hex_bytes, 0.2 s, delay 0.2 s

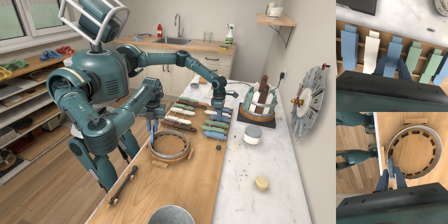R -60 514 689, -1 100 0, 99 1 -15, 19. L 308 598 922, 15 99 -6, -36 0 -93, 30. Base. Camera 1501, 1 53 85, 100 -2 0

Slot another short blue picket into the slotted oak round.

89D9185E376291C59BC816AD9676D9709681487CFA800800800
